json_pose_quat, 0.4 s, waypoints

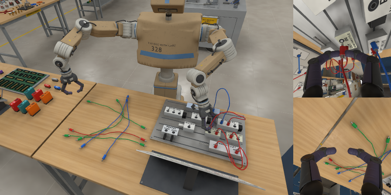R 436 -532 142, 0 1 -100, -49 87 1, 27, tips 0 -22 130, 0 21 131. L 532 293 81, 27 39 -88, -82 57 0, 7, tips 0 13 130, 0 -11 130. Base. Camera 1177 97 871, -72 -16 -68, -19 98 -4
{"right": {"position": [0.436, -0.532, 0.142], "rotation": [0.001, -0.256, 0.967, 0.004], "gripper": 0.027, "thumb": [0.000, -0.022, 0.130], "index": [0.000, 0.021, 0.131]}, "left": {"position": [0.532, 0.293, 0.081], "rotation": [0.215, -0.452, 0.858, 0.115], "gripper": 0.007, "thumb": [0.000, 0.013, 0.130], "index": [0.000, -0.011, 0.130]}, "base": [0.000, 0.000, 0.000]}

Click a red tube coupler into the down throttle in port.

{"right": {"position": [0.435, -0.531, 0.142], "rotation": [0.001, -0.255, 0.967, 0.004]}, "left": {"position": [0.533, 0.295, 0.077], "rotation": [0.220, -0.452, 0.857, 0.112], "gripper": 0.000, "thumb": [0.000, -0.002, 0.119], "index": [0.000, 0.013, 0.113]}}
